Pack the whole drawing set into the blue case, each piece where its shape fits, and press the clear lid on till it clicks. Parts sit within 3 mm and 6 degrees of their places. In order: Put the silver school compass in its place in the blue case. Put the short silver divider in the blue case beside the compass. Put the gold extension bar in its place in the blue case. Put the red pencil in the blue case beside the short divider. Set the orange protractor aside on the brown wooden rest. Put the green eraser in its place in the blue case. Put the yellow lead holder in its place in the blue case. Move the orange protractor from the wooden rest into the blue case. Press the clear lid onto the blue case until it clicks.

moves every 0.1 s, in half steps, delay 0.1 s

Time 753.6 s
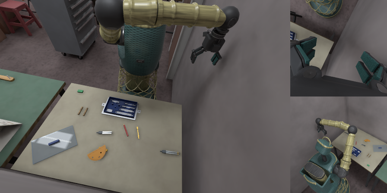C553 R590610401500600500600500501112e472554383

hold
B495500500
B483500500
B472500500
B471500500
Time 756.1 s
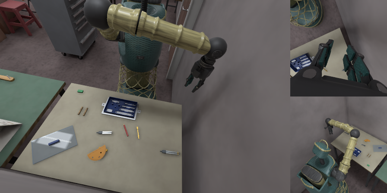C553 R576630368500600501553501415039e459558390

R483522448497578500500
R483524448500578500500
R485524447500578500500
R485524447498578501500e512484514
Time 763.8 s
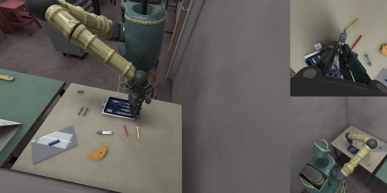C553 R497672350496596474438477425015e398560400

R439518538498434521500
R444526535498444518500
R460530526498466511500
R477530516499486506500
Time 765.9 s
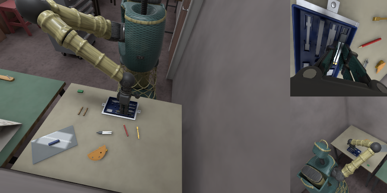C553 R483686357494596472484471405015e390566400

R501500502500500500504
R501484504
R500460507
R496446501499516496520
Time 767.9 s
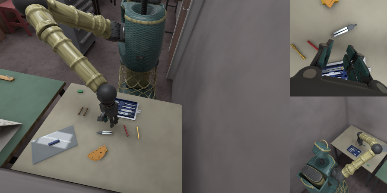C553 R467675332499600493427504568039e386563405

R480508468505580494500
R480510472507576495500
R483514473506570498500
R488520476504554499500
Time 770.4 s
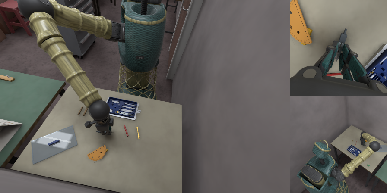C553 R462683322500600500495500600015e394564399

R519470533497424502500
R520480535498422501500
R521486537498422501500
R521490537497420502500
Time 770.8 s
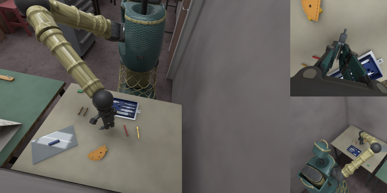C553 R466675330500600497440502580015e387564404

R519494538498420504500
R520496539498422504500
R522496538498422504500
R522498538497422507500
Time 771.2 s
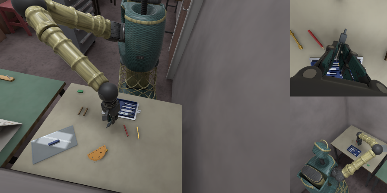C553 R471674338499600494406501533015e383566405

R522500538497420507500
R522500538499420506500e484516499
R522500538499422506500e484516499
R519502538497422507500e490512500
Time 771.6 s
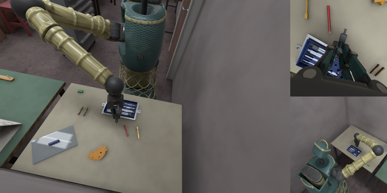C553 R475674345499600492402497482015e381568405

R520502539499422508500e494510499
R522504538499420508500
R522506538497420510500
R521508537497422510500
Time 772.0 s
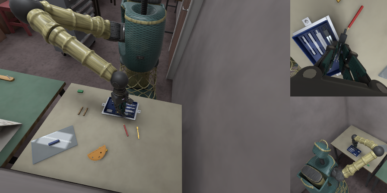C553 R479674353498599489428491431015e379570405

R521510537499428508500
R519516533500438507500
R514524527499460506500
R511526519500480503500
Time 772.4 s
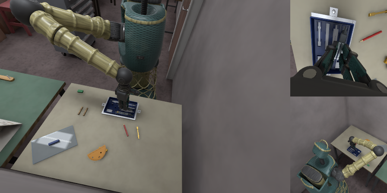C553 R483677362498599486478486403015e381572403

R505518511501492502500
hold
R500500500500500500500
hold
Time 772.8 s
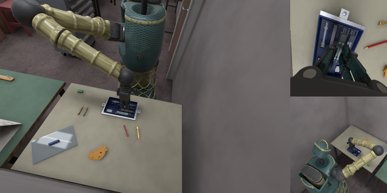C553 R484681364498599487484486402015e381572402

hold
R500502497502500503500
R501506494505502504500
R503514493
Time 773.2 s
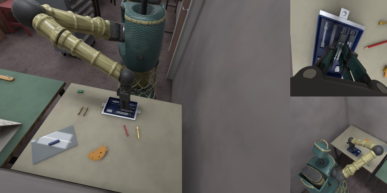C553 R484681363497599488484487402015e382572402

R500522497
R499524498
R500520500
R502512499
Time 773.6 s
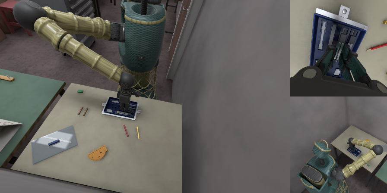C553 R484686362496599489483488402015e384575399

R501506502
hold
R500500500
hold
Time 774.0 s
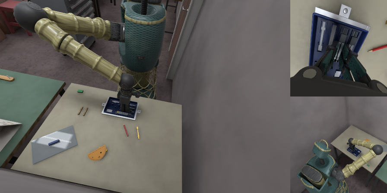C553 R484687362496599489483488402015e384575399

hold
R501500502500500500510
R501500502500500500504
R500496500
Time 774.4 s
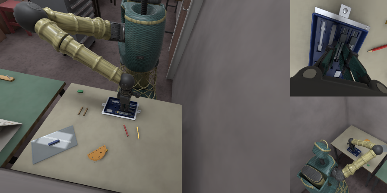C553 R485687362496599489483488402022e384575399

R501474502
R504452499500504500500
R518444477502522499500
R534450447504542495514
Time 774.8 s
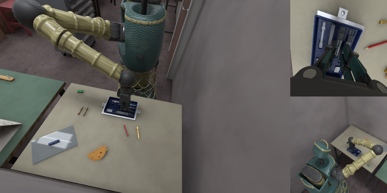C553 R486679361496599489477489403019e385571401

R543468428504558492500e544494476
R545484424504568492500e553500468
R545496424503572493500e559502466
R546500423503574493500e565502467
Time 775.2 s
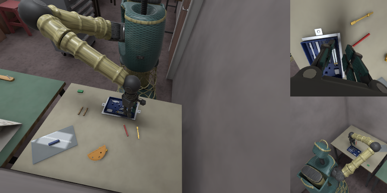C553 R495674345498600494434494425033e396570394

R546506426505574494500
R543510426504572495500
R539518434502564496500
R534524444503554498500
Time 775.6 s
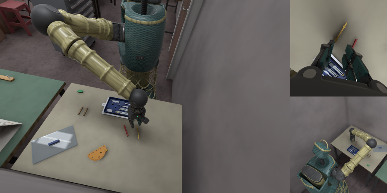C553 R503675331499600499407499463033e407571389

R521530463502532499500
R511530480499514498500
R504520495
hold
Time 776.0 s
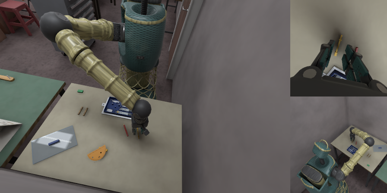C553 R507682324500600500401500483033e415576384

hold
hold
R503512500
R503526500
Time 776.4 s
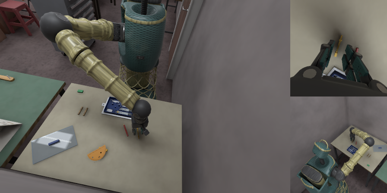C553 R508682324500600500401500483033e415576384

R503532500
R500526500
R501516502
R501510502500500500467
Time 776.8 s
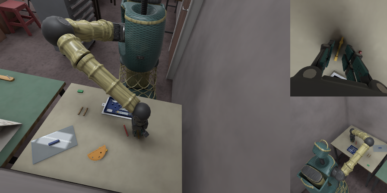C553 R508688324500600500401500483033e416578382

hold
hold
hold
hold
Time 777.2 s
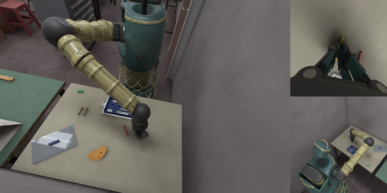C553 R508689324500600500401500483009e416579382

hold
R500496500
R498474501
R497450507500496500500
R490436531506476498500
R481440560512452496500
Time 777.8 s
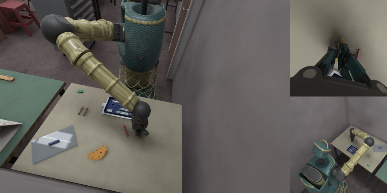C553 R508683325500600500402500482009e415576384

R471458577514438495500
R469474588515430494500
R469490591517428490500
R467498592516426488500
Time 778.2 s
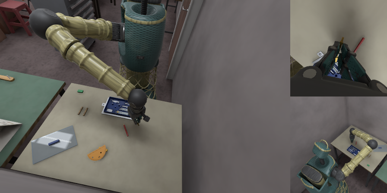C553 R502674342502599510422508438009e398577389

R467504592517428486500
R468508594516430484500
R471518584514436485500
R475524569512448486500
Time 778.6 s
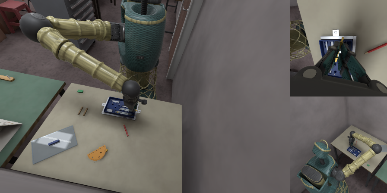C553 R495674359504598521458520411009e387583392

R485530548509468491500
R492530527504486495500
R496520512502496499500
R500506503
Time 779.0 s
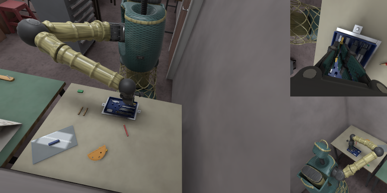C553 R492680370505596527484527405009e381590393

hold
hold
hold
R501510504
R502520510
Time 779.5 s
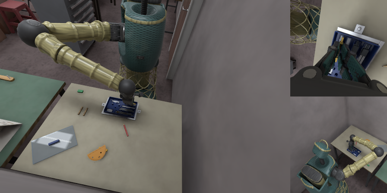C553 R491681370505596527484528405009e381590393

R502524510
R501520509
R501514504
R500510503
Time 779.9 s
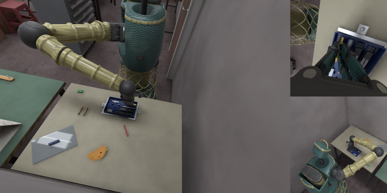C553 R492685372505596527484528405009e381592392

hold
R498502501
hold
R498502501
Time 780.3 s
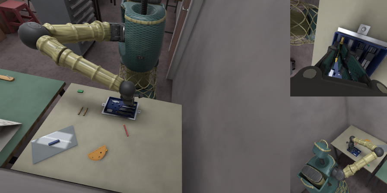C553 R492686373505596527484528405009e381592392

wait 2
R500498500
R500496500
R501496502500498500500
R501496502
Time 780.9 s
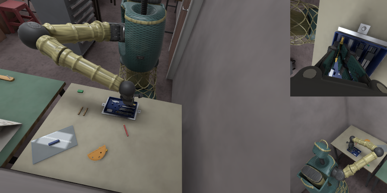C553 R491686373505596527484528405009e381592392

R501498502502500499500
hold
hold
R500502500
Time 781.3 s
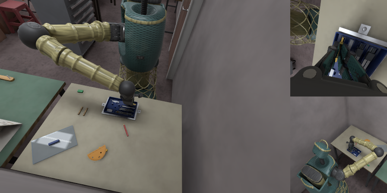C553 R491686373505596528485528405009e380592393

R501506502
R498506501500498500500
hold
hold
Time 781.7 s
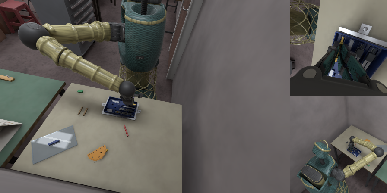C553 R491687373505596528486528405009e380593392

hold
R500500500500500500510
R500500500500500500504
R499486496
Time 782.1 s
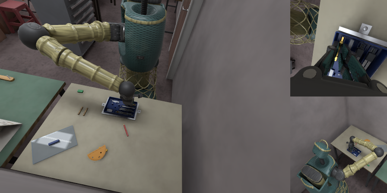C553 R491686373505596528486528405015e380593392

R499464491
R498446470499514506520
R495446440499534516500
R493462417497552524500
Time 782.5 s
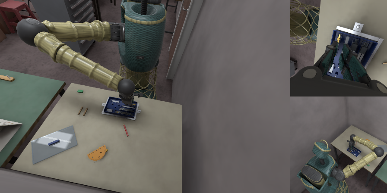C553 R490677366504596527473527407031e382587394

R492480405494564526500
R492494403492570527500
R491502401491572529500e558474481
R493512410490568527500
